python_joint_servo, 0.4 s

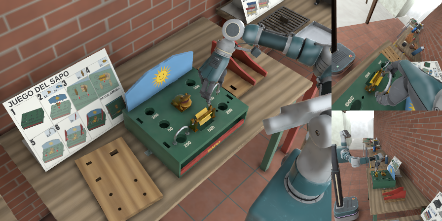R joints 88 74 -83 93 124 -82 -72, 469 -301 242, 1 -1 -100, -1 100 -1, 61, tips 15 7 125, 24 89 125, 6 77 125, -10 43 56, -22 42 51. Torso joints 683. Base. Camera 36 442 1152, 42 -48 -77, -76 -65 -1
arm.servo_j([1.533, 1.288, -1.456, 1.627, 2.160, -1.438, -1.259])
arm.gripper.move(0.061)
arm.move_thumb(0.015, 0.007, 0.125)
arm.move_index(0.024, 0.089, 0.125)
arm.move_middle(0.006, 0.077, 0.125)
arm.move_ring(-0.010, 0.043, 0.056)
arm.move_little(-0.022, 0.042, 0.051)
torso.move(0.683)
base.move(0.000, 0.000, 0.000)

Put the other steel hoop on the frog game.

arm.servo_j([1.424, 1.406, -1.466, 1.565, 2.145, -1.318, -1.294])
arm.gripper.move(0.046)
arm.move_thumb(0.016, 0.018, 0.124)
arm.move_index(0.022, 0.079, 0.125)
arm.move_middle(0.007, 0.077, 0.125)
arm.move_little(-0.022, 0.042, 0.050)
